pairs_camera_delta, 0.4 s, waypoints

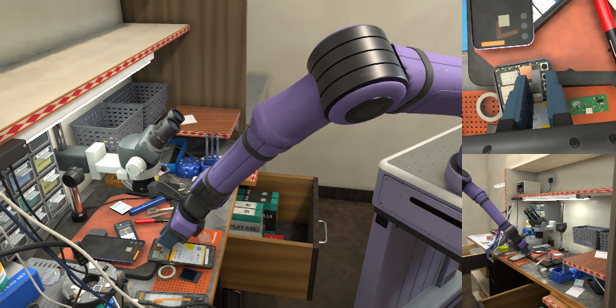R -155 203 878, -60 68 43, 8 -49 87, 18. Camera 646, -1 -88 -48

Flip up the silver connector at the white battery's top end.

position x=-5 y=+2 z=+1 rotation rx=-1.2 ry=+6.4 rz=-12.2
